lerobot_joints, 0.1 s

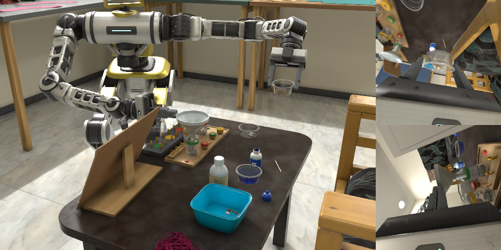R joints 54 3 -78 73 6 7 138, 485 234 141, 31 95 3, -1 4 -100, 0. L joints 110 102 -97 84 109 -71 -41, 393 582 211, 59 -21 -78, 35 94 0, 72. Torso joints 32. Base. Camera 1608 360 586, -92 -7 -39, -7 100 -1
{"right_j1.pos": 53.7, "right_j2.pos": 3.4, "right_j3.pos": -78.4, "right_j4.pos": 72.9, "right_j5.pos": 5.7, "right_j6.pos": 7.1, "right_j7.pos": 138.4, "right_grip.pos": 0, "left_j1.pos": 109.6, "left_j2.pos": 102.3, "left_j3.pos": -97.3, "left_j4.pos": 83.8, "left_j5.pos": 109.0, "left_j6.pos": -71.0, "left_j7.pos": -40.7, "left_grip.pos": 65, "t1.pos": 32.3, "forward.pos": 0.0, "left.pos": 0.0, "turn_left.pos": 0.0}

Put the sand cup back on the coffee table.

{"right_j1.pos": 53.6, "right_j2.pos": 3.4, "right_j3.pos": -78.4, "right_j4.pos": 72.8, "right_j5.pos": 5.7, "right_j6.pos": 7.1, "right_j7.pos": 138.4, "right_grip.pos": 0, "left_j1.pos": 109.7, "left_j2.pos": 108.3, "left_j3.pos": -103.1, "left_j4.pos": 87.1, "left_j5.pos": 108.5, "left_j6.pos": -58.2, "left_j7.pos": -37.4, "left_grip.pos": 61, "t1.pos": 33.0, "forward.pos": 0.0, "left.pos": 0.0, "turn_left.pos": 0.0}
